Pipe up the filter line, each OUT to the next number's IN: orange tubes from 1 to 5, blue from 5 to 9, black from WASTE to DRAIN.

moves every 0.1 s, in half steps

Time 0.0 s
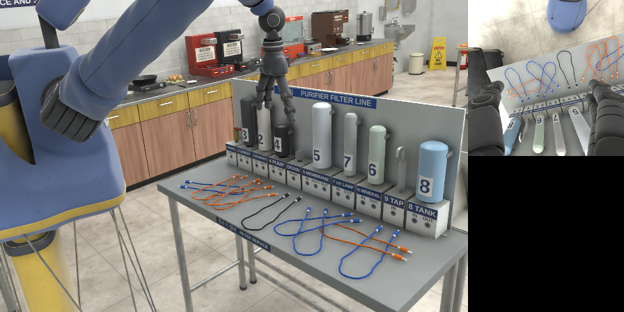C521 R526585556499600500462500593152t500408677i515590678m485590678e495480453

R496498501
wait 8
Rt500501500i500499500m500499500
R497500503t500509500i500491500m500491500e498498500
R497504503t500512500i500488500m500488500e494492501
Rt500511500i500489500m500489500
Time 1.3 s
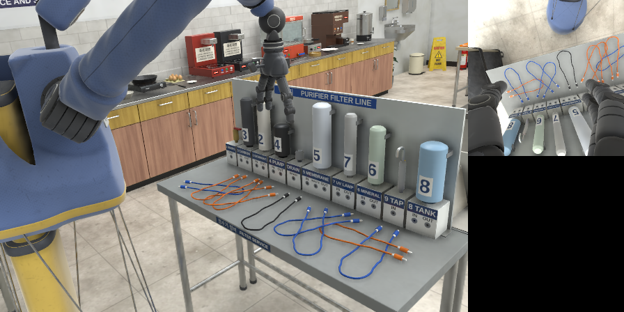C521 R526585556499600500462500593143t500416677i515582679m485582679e494479453

Rt500508499i500490499m500490499
Rt500507499i500489499m500489499
Rt500506500i500489500m500489500
Rt500506500i500488500m500488500
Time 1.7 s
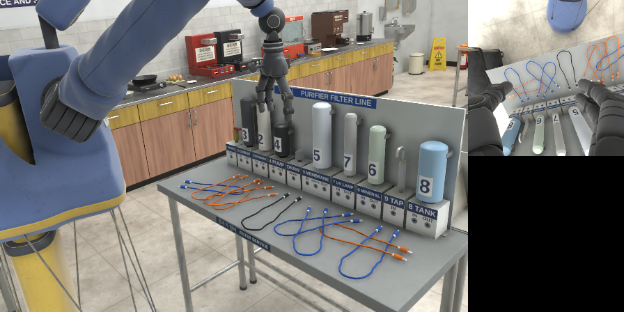C521 R526585556499600500462500593120t500426677i515568678m485568678e494478453

Rt500507500i500488500m500488500
R495496503t500508500i500488500m500488500
R493494504t500508500i500488500m500488500
Rt500509500i500488499m500488499
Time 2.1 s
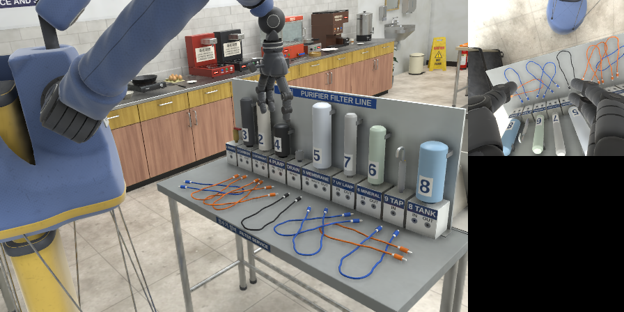C521 R525585556499600500462500593097t500435677i515554678m485554678e494478454

Rt500509500i500488494m500488494
Rt500510500i500488488m500488488
Rt500510500i500487484m500487484
Rt500510499i500489488m500489488
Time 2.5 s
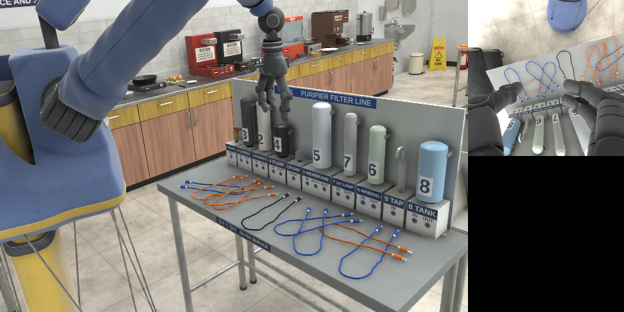C521 R525585556499600500462500593069t500446677i515537667m485537667e494478454

R496494501t500512491i500490493m500490493
R496482501t500512487i500490498m500490498e502488498
R496466501t500512484i500494499m500494499e503472497
R497452503t500511489i500495500m500495500e502460498
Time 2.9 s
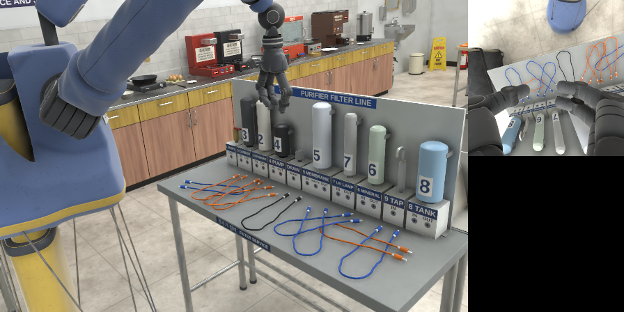C521 R525581556499600500462500593041t500462664i515526660m485526660e493474453

R497448503t500508494i500495500m500495500e500460498
R497452503t500507498i500496500m500496500e500462498
R496460501t500505500e503466497
R496472501t500506501e509474496
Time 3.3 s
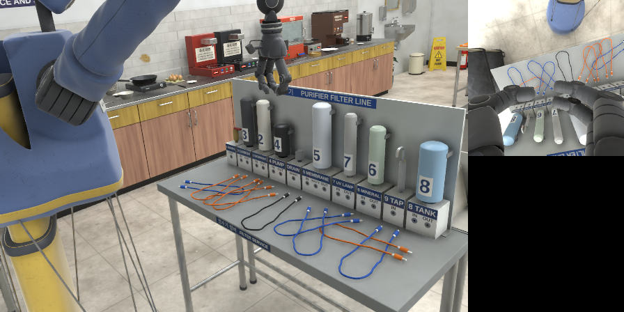C521 R525571556499600500462500593028t500471658i515522660m485522660e493465454

Rt500503500
Rt500501500
Rt500501499i500499499m500499499
Rt500505498i500496498m500496498
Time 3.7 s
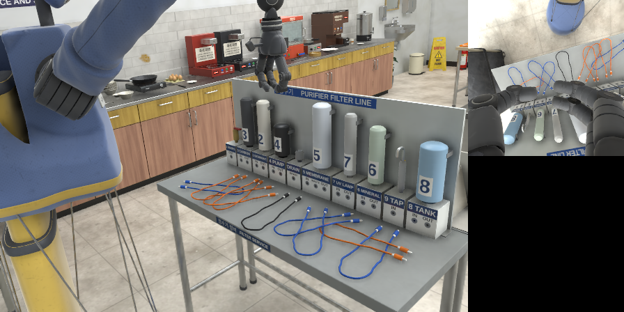C521 R525570556499600500462500593024t500474658i515521660m485521660e494463454

Rt500501500i500499500m500499500
Rt500503500i500498500m500498500 B500500502
Rt500500501i500502501m500502501 B499500514
B499499531
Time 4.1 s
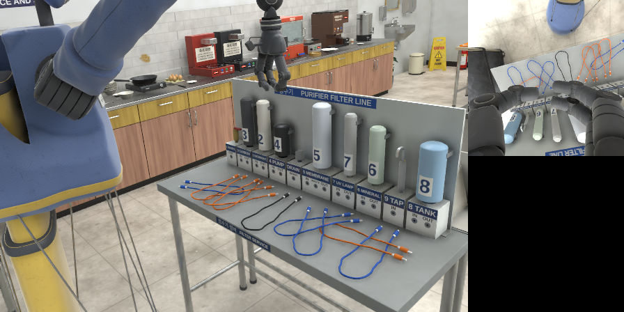C521 R525570559499600500460500592019t500477658i515519659m485519659e495463456

B498498546
B497498555
B497498557
B498498550
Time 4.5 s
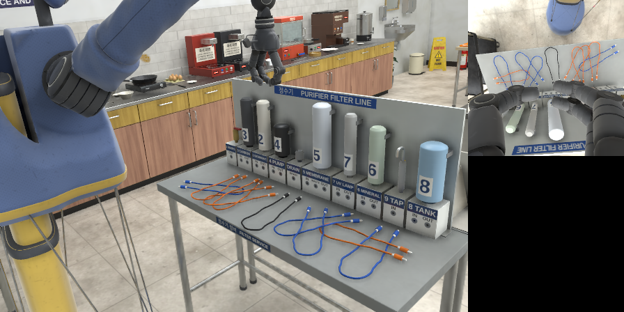C521 R521570585499600499447500584021t500477658i515521660m485521660e508463479

B499499536
B499500517
hold
hold
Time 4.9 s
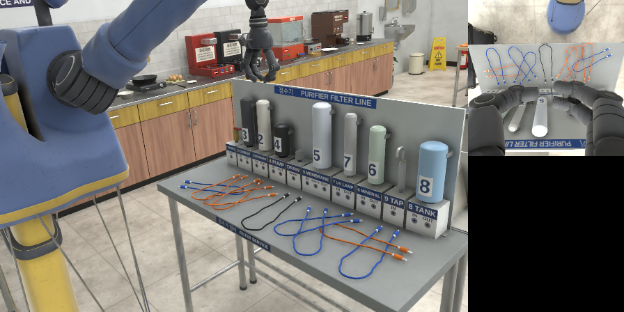C521 R518570596499600499441500581021t500477658i515521660m485521660e512463488

hold
hold
hold
hold
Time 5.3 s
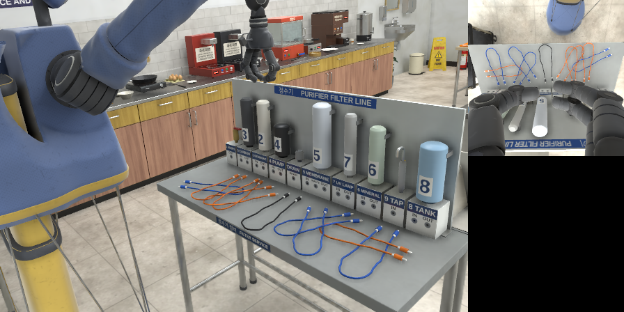C521 R518570596499600499441500581021t500477658i515521660m485521660e512463489

hold
hold
hold
hold
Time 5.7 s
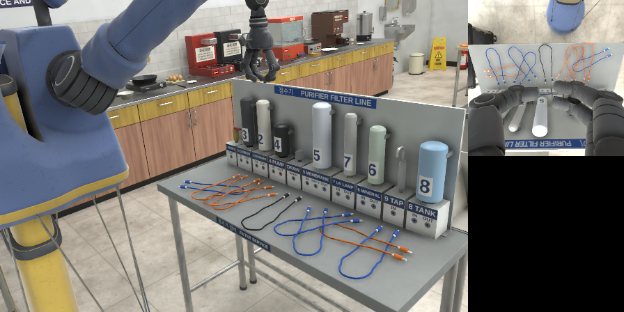C521 R518570595499600499441500581021t500477658i515521660m485521660e512463488

R498498500
R499496496500502500500
R501494494
R502494491502504500500
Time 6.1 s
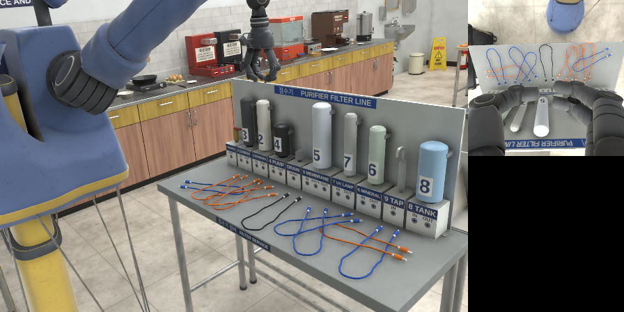C521 R519569594499600500442500582021t500477658i515521660m485521660e512463487

R504492489502504500500
R505492487502504500500
R505492487502506500500e495502478
R505492485502506500500e493500475
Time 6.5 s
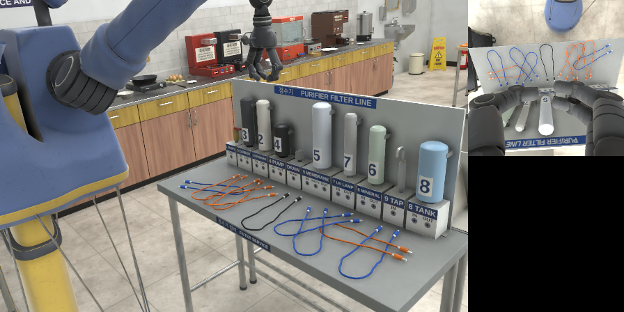C521 R521568591499600502446498584021t500477658i515521660m485521660e511464483

R506490482504506499500e494504471
R508490480504508499500e495506468
R509490478504508499500e495508468
R511490477504508499500e495508466
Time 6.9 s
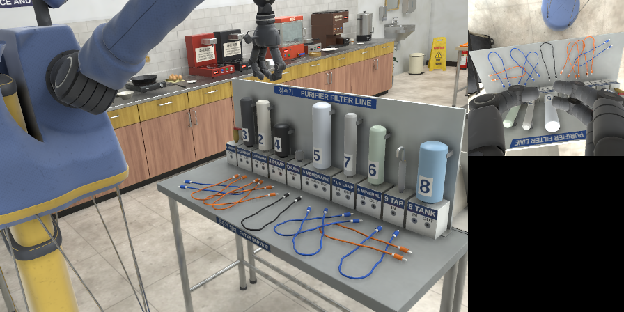C521 R524567587499600505450496587021t500477658i515521660m485521660e509464476

R511490475504510499500e494510462
R511490473504510499500e492512461
R510488471504510499500e491512457
R510490469504512501500e490514455
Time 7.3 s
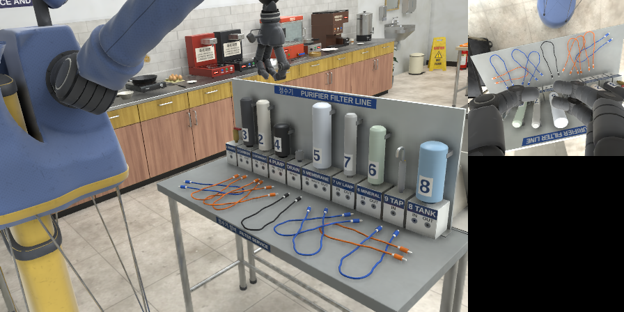C521 R527565580500600508457493590021t500477658i515521660m485521660e507465467

R512490469506512501500e490514453
R512492469506512501500e490518451
R511490467506512501500e487520450
R509492467506512501500e487522448
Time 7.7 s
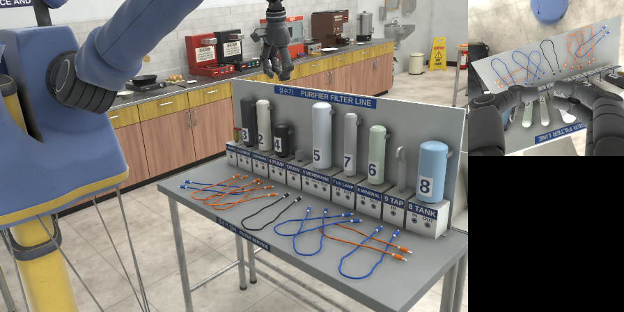C521 R530564574500599513465488593021t500477658i515521660m485521660e504468457

R509492467509512502500e487524448
R509496465509512502500e486526446
R507496464509514502500e486530446
R507498466509514502500e486534446
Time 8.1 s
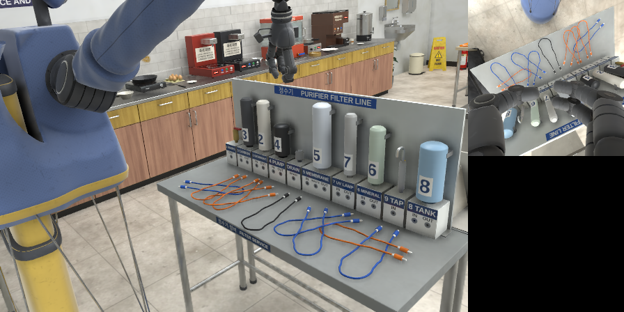C521 R533563566499598519475481595021t500477658i515521660m485521660e500473445

R505500466509514502500e487538448
R503500469509514504500e486540446
R503502469509514506500e484542446
R502504469511514506500e484546446
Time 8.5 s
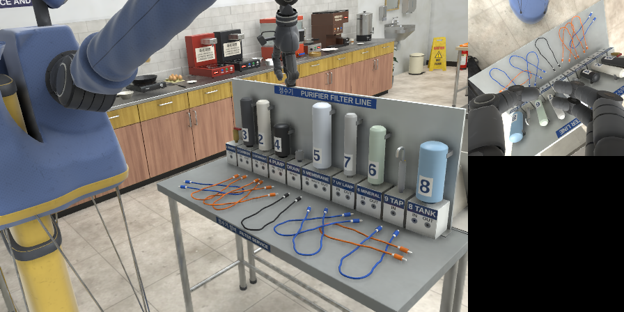C521 R535564559498596527486473595021t500477658i515521660m485521660e497481433

R500506471511512504500e484550446
R500506473511512506500e487554450
R499510476512514508500e487560450
R497512478512514508500e486560452
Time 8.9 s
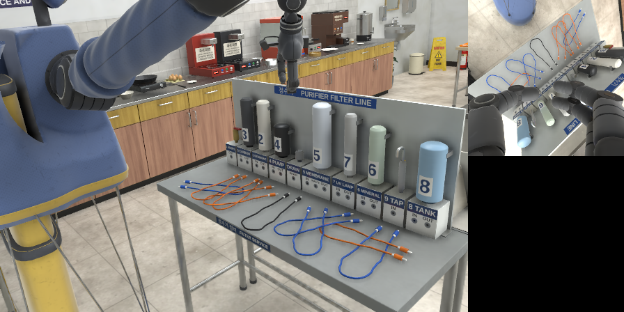C521 R536567552497593537499463593021t500477658i515521660m485521660e493492422

R494516481512514508500e486564454
R492518483512514508500e487566458
R491520486510512510500e490566461
R492522490511512512500e493570467
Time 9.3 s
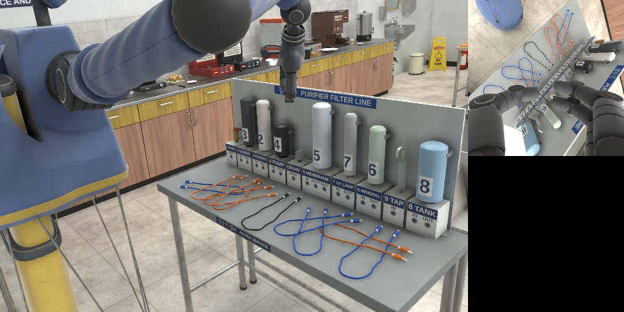C521 R535571549494589546511455589021t500477658i515521660m485521660e491505413

R490526492511514512500e491572467
R487528497509514512500e494570473
R485528499507512513500e499572478
R484532501507512513500e498572480
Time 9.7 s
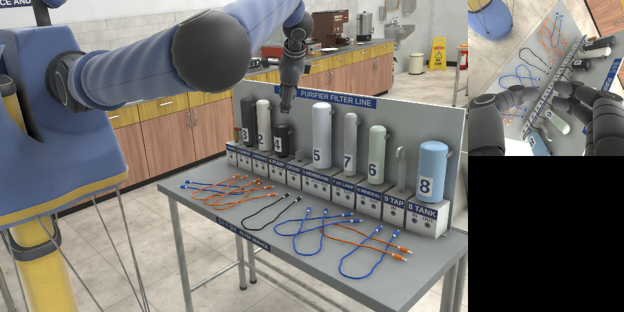C521 R533578548491585553525451583021t500477658i515521660m485521660e489518407

R483534506507512515500e498572482
R480532510507512515500e502576489
R479532515505512515500e507578492
R478534519505510515500e508576500
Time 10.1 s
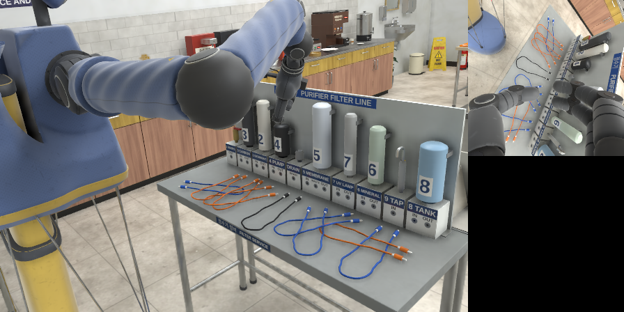C521 R529586550486580558539451578021t500477658i515521660m485521660e490532405

R476534523505510515500e509578502
R473532528506508517500e511584506
R472532533505506515500
R474532540505506515500e518578517
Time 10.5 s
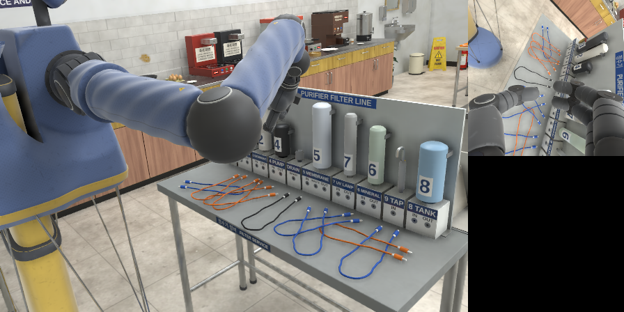C521 R523595556480576562549453573021t500477658i515521660m485521660e492547406

R474534542505504513500e518564519
R476530542504500511500e516548519
R474532540502498510500e517540521
R476534542503498505500e514536519
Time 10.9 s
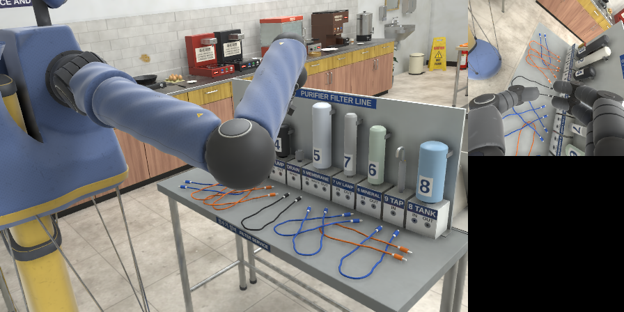C521 R519601564474572564553455572021t500477658i515521660m485521660e497562412

R478536541503496503500e515536521
R478538541503492503500e520530526
R479538543502490500500e520530528
R479538545502490498500e521530530
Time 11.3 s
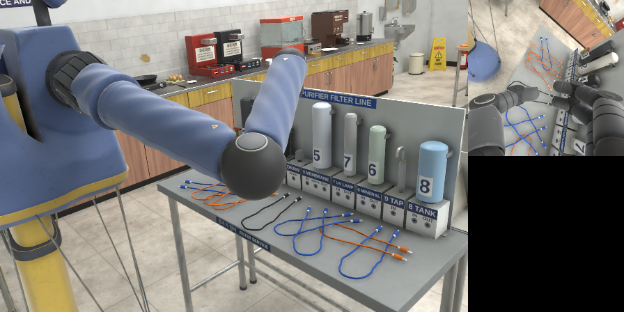C521 R514611575469571564549455574021t500477658i515521660m485521660e502571419

R477536546502490498500e521526530
R475534546501488496500e524524536
R473534547501488496500e524522538
R472534549501488496500e525520540
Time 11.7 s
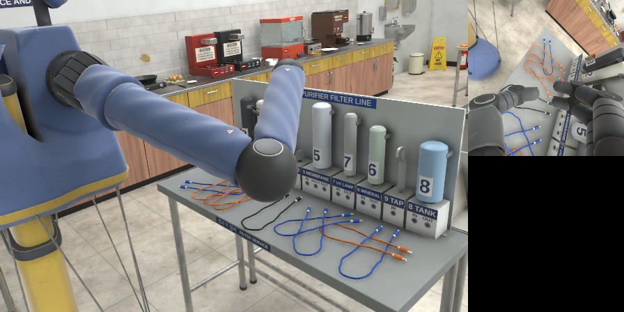C521 R509620585464571561541453578021t500477658i515521660m485521660e508578429

R472532549501486494500e528518545
R469530547499486494500e528514545
R469530546499486494500e525512542
R468528544499486494500e526506544
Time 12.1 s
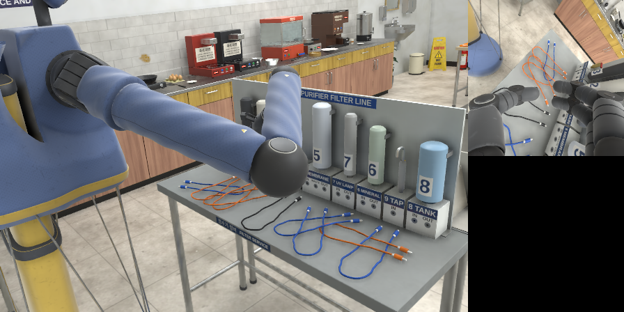C521 R502628595461572557530451582021t500477658i515521660m485521660e515582440

R468528544498486492500e526506546
R468528542498484492500e526504546
R468526540498484492500e527498549
R469524537498486490500e527492549
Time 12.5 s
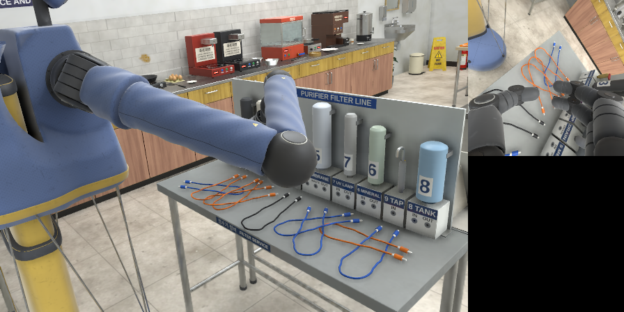C521 R496635604458575551517451586021t500477658i515521660m485521660e521583452

R469524535496486491500e527490549
R470524533496484491500e525492550
R474524530496484489500e525486548
R475524528496484489500e523486550
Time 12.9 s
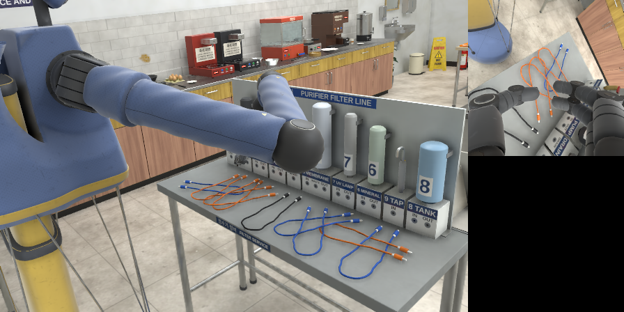C521 R491640610458579545505453588021t500477658i515521660m485521660e528580465

R476522523496484489500e522480546
R476522522496484489500e520482547
R479520519496486489500e518482545
R481520518495486487500e520472545
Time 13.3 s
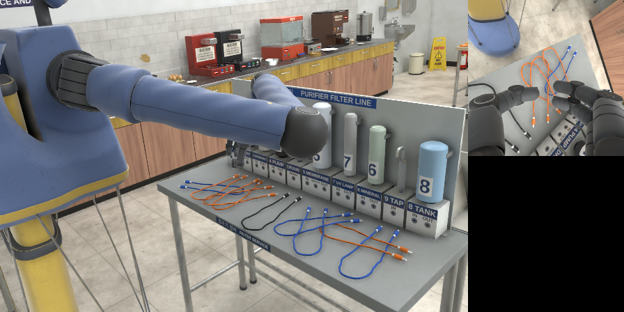C521 R486647615460584536489456589021t500477658i515521660m485521660e532576476

R483520516495486487500e518472545
R486518511496486489500e515472542
R490518510496486489500e514472544
R491518508493486487500e514474544
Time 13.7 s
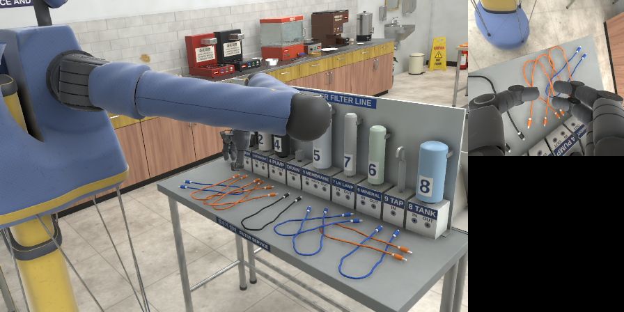C521 R484652618465589529475461588021t500477658i515521660m485521660e536570487

R493516506493486487500e513472540
R497516505495488487500e510470539
R499516504495488487500e510468535
R500514500493488487500e509468533
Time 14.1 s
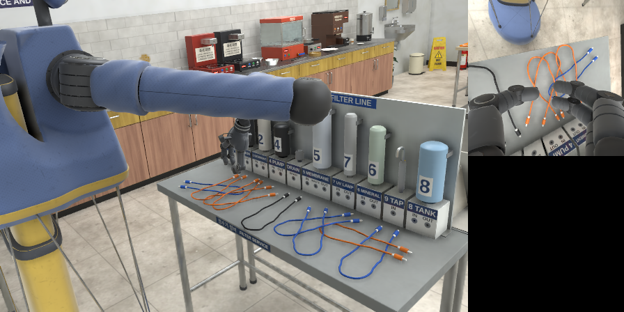C521 R484656618471593522463468587021t500477658i515521660m485521660e539563496

R502512500493488487500e508470535
R504512499493490487500e507470531
R506510499494490489500e506468527
R507510496494490489500e504472528
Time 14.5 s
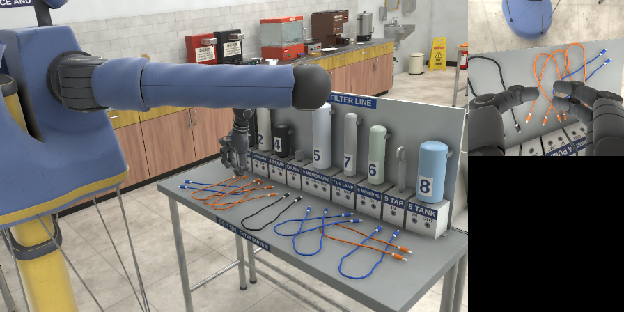C521 R486659618476596516454474585021t500477658i515521660m485521660e540556504

R507508496496490489500e503472524
R507506496496490489500e503468524
R509506494494492489500e502472526
R511504494494492489500e503474522
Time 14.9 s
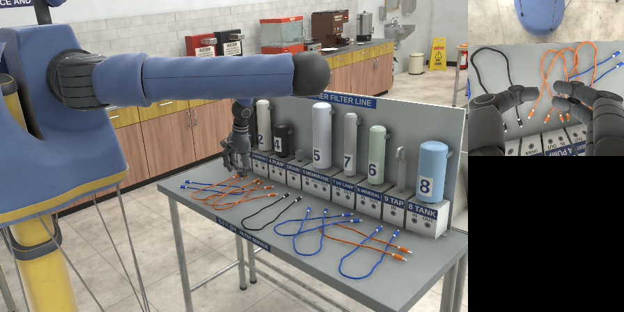C521 R489661616483598511446481582021t500477658i515521660m485521660e541550510

R511506496496492491500e502474520
R511506494496494491500e501482516
R513498495496494491500
R511502494494494493500
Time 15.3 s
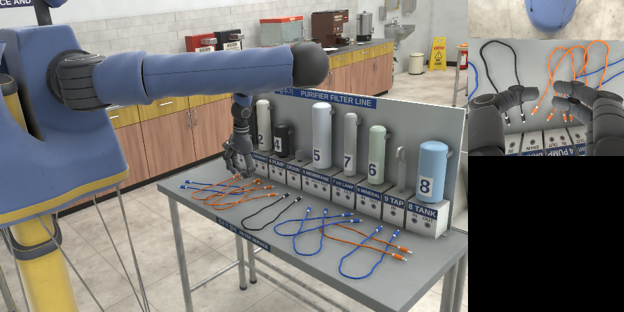C521 R492663615489599507441488580021t500477658i515521660m485521660e541545515

R509502496494494493500e501474516
R509500496496494493500e499468516
R509498496496496493500e499482513
R509498496496496493500e501486506
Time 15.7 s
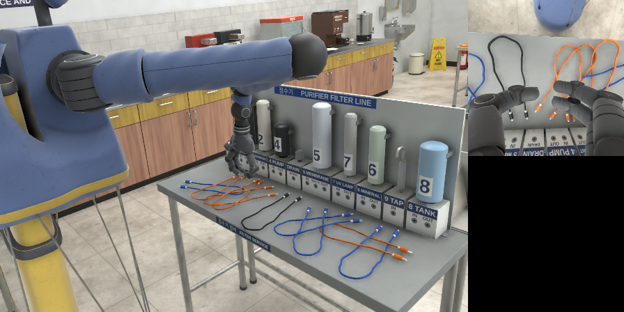C521 R496664613495600504437494577021t500477658i515521660m485521660e541540519

R507500494497496495500e499490506
R505498497497498497500e499486506
R503500497497498497500
R504496499499498496500
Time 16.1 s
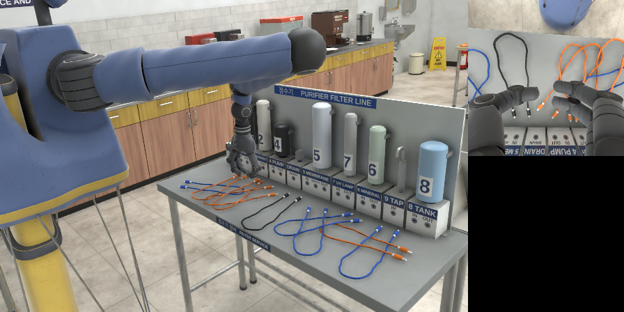C521 R498664613497600502435497576021t500477658i515521660m485521660e540537521

R502500498
R500498498500498498500
hold
R498496500
hold
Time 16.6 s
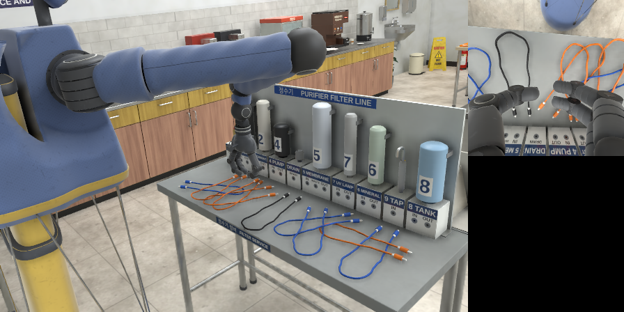C521 R498664612499600502434498575021t500477658i515521660m485521660e541536521

hold
hold
R512498499
R531500500500498498500e501496485
R557502498500496500500e498494482
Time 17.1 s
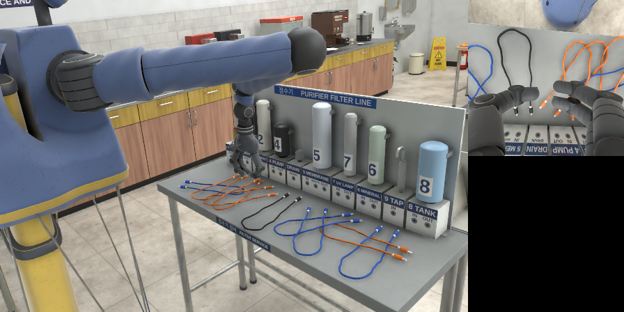C521 R502664612499600502434498575021t500477658i515521660m485521660e541536520

R582502499498494500500
R604502498500494498500
R612504498500492498500
R608514499500492498500e501504485
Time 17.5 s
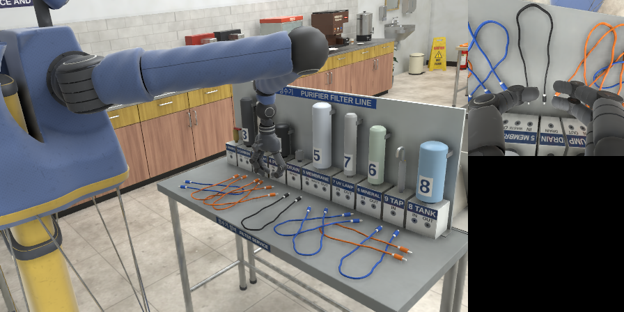C521 R524665612498600501430498571021t500477658i515521660m485521660e541535514

R596524500500494498500e501508496
R573534499500494498500e502518500
R549538500e501528506
R527532500e501524506
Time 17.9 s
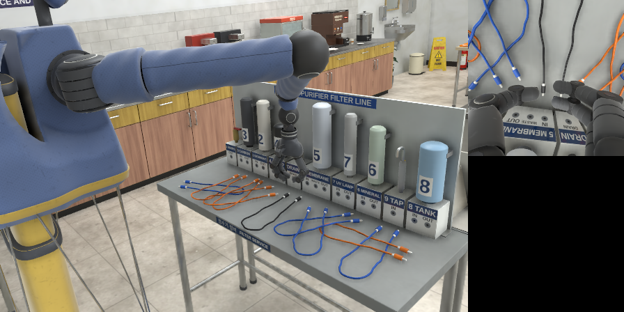C521 R541672612498600500427498568021t500477658i515521660m485521660e541538515

R512522499e501516504
R504508501
hold
hold
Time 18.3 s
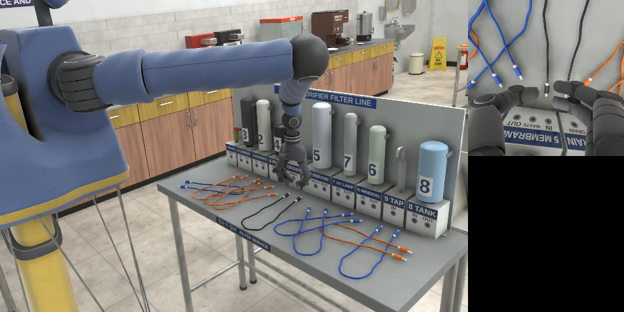C521 R544676612499600501427499568021t500477658i515521660m485521660e541540515

R501508504
R504524507
R509546512
R512560516
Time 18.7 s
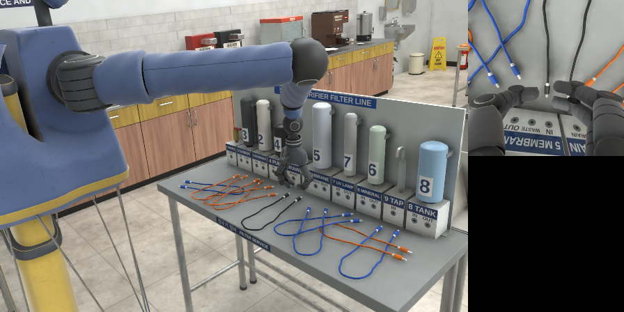C521 R545682613499600500427499568021t500477658i515521660m485521660e541544518

R507562513
R503554505e498534519
R500538502e498526509
R496522501e499520504
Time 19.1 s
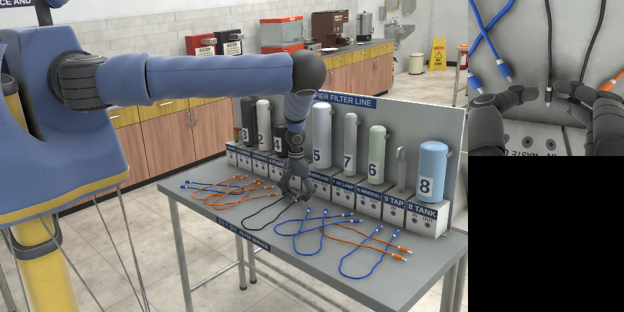C521 R547694615498600500427499568021t500477658i515521660m485521660e540551522

Re499508504
R498500500
hold
hold
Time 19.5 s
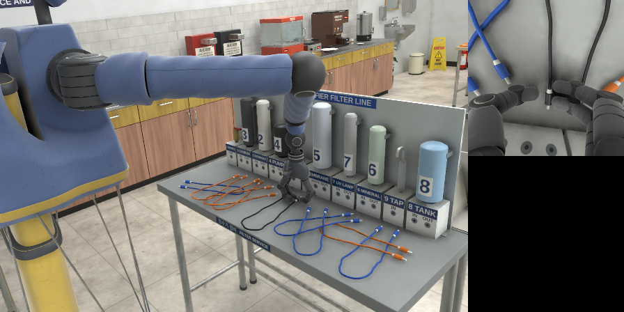C521 R547697615499600501427499568021t500477658i515521660m485521660e540552523

hold
R498498500
R496502501
R496504501
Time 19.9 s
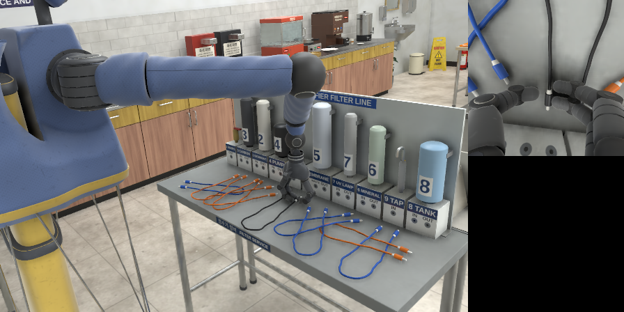C521 R547697615499600501427499568021t500477658i515521660m485521660e540552523

R498504500
R498504498
R496504499
R498504500
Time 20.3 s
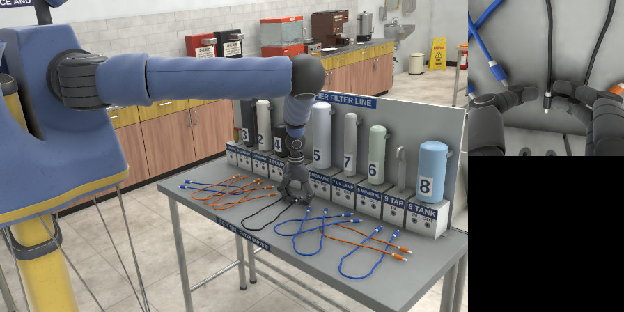C521 R547699615499600501427499568021t500477658i515521660m485521660e540553523

R498504500
R496496501
Rt500500501i500501501
Rt500500501
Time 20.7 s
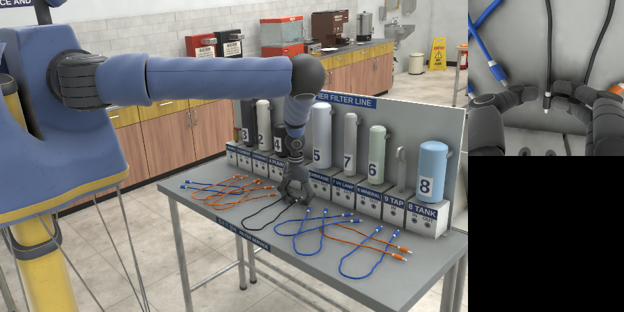C521 R547699615499600501427499568021t500477658i515521660m485521660e540554523

hold
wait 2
R498500500t500505500i500495500m500496500
R498502500
R498502500500498500500i500495500m500495500
